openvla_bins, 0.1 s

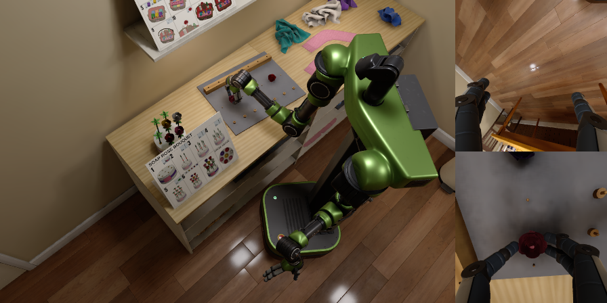R 28 -300 1848, -1 47 88, 57 73 -38, 38, tips 0 -28 145, 12 28 146, -12 28 146. L 238 560 1473, -31 74 60, 94 14 31, 126, tips 0 75 145, 12 -74 147, -12 -74 147. Base. Camera 2367, 1 -47 -88

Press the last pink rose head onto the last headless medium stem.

128 126 124 128 128 128 48 128 128 128 128 128 128 128 128 128 128 128 128 128 128 128 255 128 128 128 128 128 128 128 128 128 128 128 128
